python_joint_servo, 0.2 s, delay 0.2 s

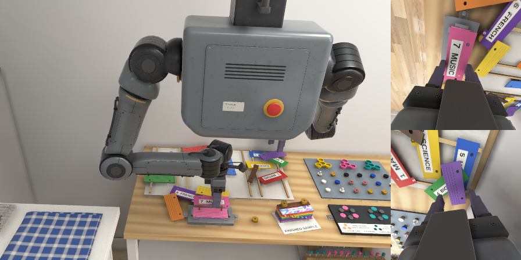R joints 29 12 -5 54 -63 -76 -52, 541 -272 834, -1 0 -100, 92 38 0, 62. L joints -2 24 -82 115 52 -92 121, 140 32 849, 0 -1 -100, 100 1 0, 49. Torso joints 558. Base. Camera -809 143 1692, 86 -2 -51, 0 -100 5
right.servo_j([0.508, 0.211, -0.079, 0.946, -1.102, -1.319, -0.911])
right.gripper.move(0.062)
left.servo_j([-0.035, 0.416, -1.425, 2.014, 0.904, -1.597, 2.111])
left.gripper.move(0.049)
torso.move(0.558)
base.move(0.000, 0.000, 0.000)

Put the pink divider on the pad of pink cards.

right.servo_j([0.493, 0.212, -0.128, 0.941, -1.049, -1.284, -0.922])
left.servo_j([-0.037, 0.418, -1.436, 2.004, 0.905, -1.575, 2.119])
left.gripper.move(0.044)
